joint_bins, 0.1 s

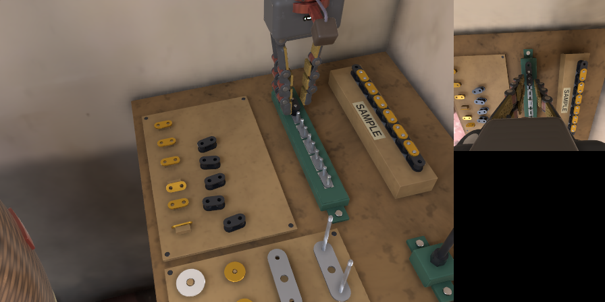R joints 6 35 26 88 0 31 -71, 625 -62 815, 0 0 -100, 90 -43 0, 23. Torso joints 245. Base. Camera 249 -407 1281, 37 53 -76, 78 -62 -6

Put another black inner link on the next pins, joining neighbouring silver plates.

127 123 130 133 127 126 145 44 128 128 128 128
